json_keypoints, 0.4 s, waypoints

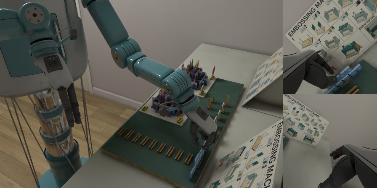R 473 19 329, 0 0 -100, 100 0 0, 96, tips 15 -12 123, 21 106 124, 4 106 125. L 587 378 112, 0 0 -100, -86 -50 0, 1, tips 15 -35 124, 16 -59 126, 6 -44 74. Base. Camera 1008 -53 710, -73 38 -56, 48 88 -3
{"right": {"points": [472.8, 18.8, 449.5, 414.8, 18.8, 329.5, 530.8, 18.8, 329.5], "thumb": [15.0, -12.0, 123.1], "index": [21.2, 105.6, 124.3], "middle": [4.0, 106.3, 125.3]}, "left": {"points": [587.8, 378.1, 231.6, 578.0, 372.8, 111.6, 596.5, 383.6, 111.5], "thumb": [15.2, -35.0, 124.0], "index": [15.9, -58.7, 125.7], "middle": [6.5, -44.0, 74.2]}, "base": [0.0, 0.0, 0.000]}

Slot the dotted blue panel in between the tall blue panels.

{"left": {"points": [587.2, 379.1, 214.8, 577.2, 373.6, 94.8, 596.1, 384.6, 94.7], "thumb": [15.3, -35.1, 123.8], "index": [15.8, -58.6, 125.7], "middle": [6.4, -44.0, 74.1]}}
